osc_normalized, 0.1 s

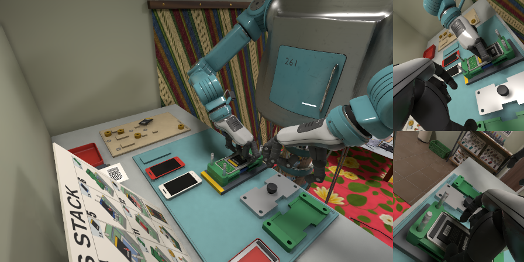R 362 2 56, -16 3 -99, 0 100 3, 28, tips 16 17 107, 17 74 108, 6 45 63. L 415 171 152, 0 0 -100, -33 94 0, 40, tips 16 -9 116, 15 -85 117, 6 -43 74. Base. Camera 752 323 443, -49 -70 -52, -82 57 0

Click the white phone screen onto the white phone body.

[-0.001, -0.001, 0.015, 0.000, 0.000, 0.000, 0.46, 0.000, 0.000, 0.000, 0.000, 0.000, 0.000, 0.000, 0.002, 0.006, 0.000, 0.000, 0.000, 0.000, 0.000, 0.000, 0.17, 0.000, 0.000, 0.000, 0.000, 0.000, 0.000, 0.000, 0.000, 0.000, 0.000, 0.000, 0.000]
